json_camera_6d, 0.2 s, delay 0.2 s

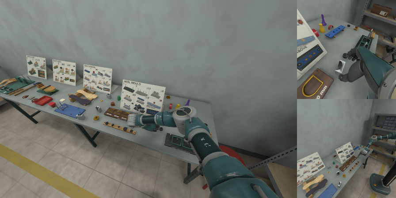R 20 204 785, 5 39 92, 99 9 -9, 67, tips 15 6 124, 21 88 126, 4 88 125, -12 89 122, -28 90 109. Base. Camera 756, 0 -75 -66
{"arm": {"position": [0.020, 0.204, 0.785], "rotation": [0.116, -0.917, 0.383, 0.992, 0.088, -0.089], "gripper": 0.067, "thumb": [0.015, 0.006, 0.124], "index": [0.021, 0.088, 0.126], "middle": [0.004, 0.088, 0.125], "ring": [-0.012, 0.089, 0.122], "little": [-0.028, 0.090, 0.109]}, "base": [0.000, 0.000, 0.000]}

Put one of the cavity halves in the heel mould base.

{"arm": {"position": [0.022, 0.217, 0.817], "rotation": [0.108, -0.917, 0.385, 0.993, 0.082, -0.082], "gripper": 0.067, "thumb": [0.015, 0.006, 0.124], "index": [0.021, 0.088, 0.125], "middle": [0.004, 0.088, 0.125], "ring": [-0.012, 0.089, 0.122], "little": [-0.028, 0.091, 0.109]}, "base": [0.000, 0.000, 0.000]}
